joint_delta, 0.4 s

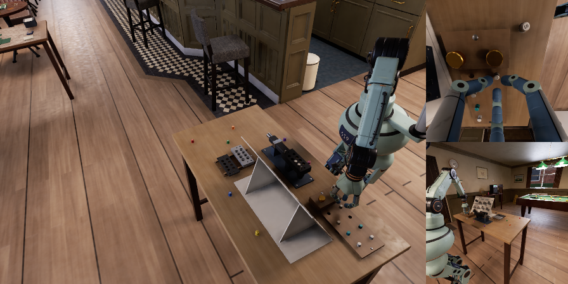R joints -37 36 100 -8 38 -106, 395 313 56, 1 0 -100, -86 50 -1, 18, tips 0 -17 146, 15 8 147, -15 9 147. Torso joints 277. Base. Camera 1058 739 1003, -24 -70 -67, -92 39 -8

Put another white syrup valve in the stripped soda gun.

R502515498499489500501t500500500i500500500m500500500
